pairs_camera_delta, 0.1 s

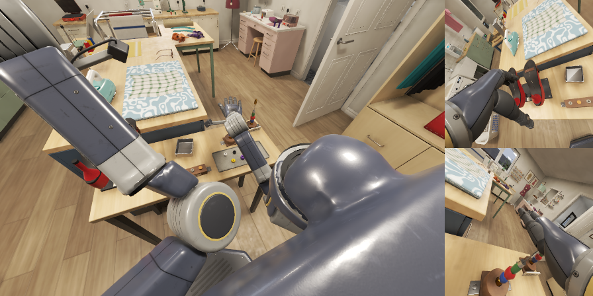R 30 -142 760, -1 21 98, -2 -98 21, 30, tips 57 104 74, 27 143 97, 4 153 102, -18 145 98, -40 123 85. L -284 -55 379, 0 65 76, 63 59 -50, 96, tips 15 12 123, 21 -106 124, 4 -106 125, -13 -107 122, -28 -104 102. Camera 598, 0 -65 -76

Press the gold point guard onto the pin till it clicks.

R: position x=+0 y=+7 z=+7 rotation rx=-0.1 ry=+0.0 rz=+0.0 grip=-1 thumb thumb_x=-2 thumb_y=+1 thumb_z=+0 index index_x=+0 index_y=+0 index_z=+0 middle middle_x=+0 middle_y=-1 middle_z=+0 ring ring_x=+0 ring_y=+1 ring_z=-1 little little_x=+0 little_y=-1 little_z=+1 | L: position x=+0 y=+0 z=+0 rotation rx=-0.1 ry=+0.0 rz=+0.0
